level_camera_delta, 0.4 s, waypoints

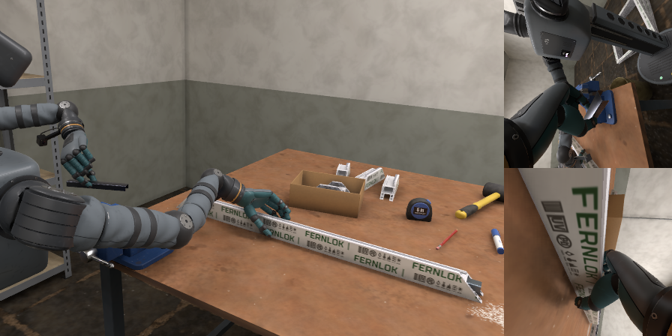R 83 504 1061, 65 65 -40, 53 0 85, 63, tips 15 7 125, 21 85 125, 4 86 126, -12 86 122, -27 88 110. L -409 383 1044, 59 80 -7, 3 6 100, 9, tips 17 -30 124, 17 -64 125, 6 -45 63, -10 -43 56, -22 -42 51. Camera 526, 1 30 95, 100 -4 0

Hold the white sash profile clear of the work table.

R500501500500500500491t500500500i500491500m500491499r500491500l500494500 L500500500500499500491t504470488i503528487m500500500r501501500l501501501
